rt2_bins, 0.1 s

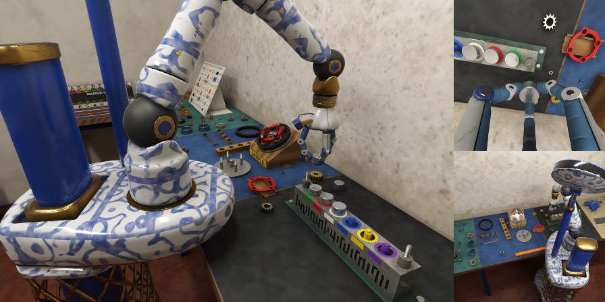R 476 147 169, 0 -1 -100, 1 100 -1, 25, tips 0 -21 144, 18 10 145, -18 10 144. Base. Camera 216 -542 509, 0 91 -41, 100 -2 -4

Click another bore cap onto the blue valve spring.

0 129 124 128 128 128 128 236 128 128 128 128 128 128 128 128 128 128 128 128
